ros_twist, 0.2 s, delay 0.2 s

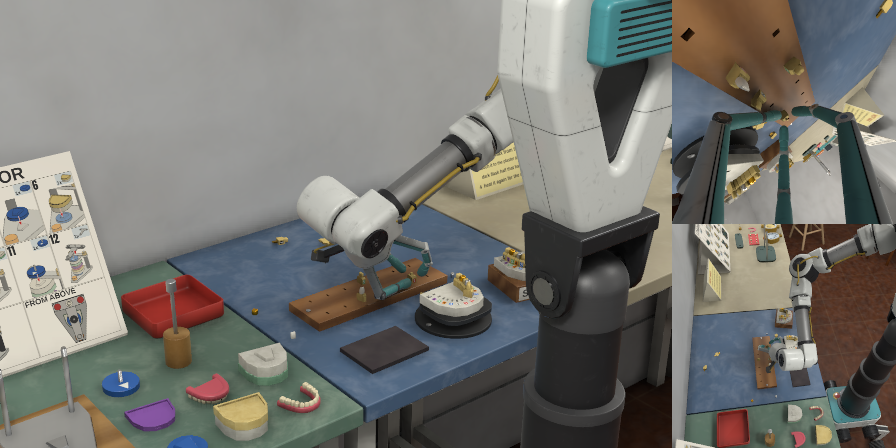R 499 -145 32, 22 -70 -68, 32 -61 72, 22, tips 0 -11 197, 18 10 200, -17 10 200. Base. Camera -753 878 869, 74 -52 -42, -58 -82 -1

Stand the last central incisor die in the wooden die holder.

twist: {linear: {x: 0.007, y: -0.003, z: 0.010}, angular: {x: 0.78, y: 0.06, z: -0.38}}
gripper: {position: 0.042}
thumb: {thumb_x: 0.000, thumb_y: -0.010, thumb_z: 0.003}
index: {index_x: 0.000, index_y: 0.000, index_z: 0.000}
middle: {middle_x: 0.000, middle_y: 0.000, middle_z: 0.000}
cmd_vel: {linear: {x: 0.000, y: 0.000}, angular: {z: 0.00}}
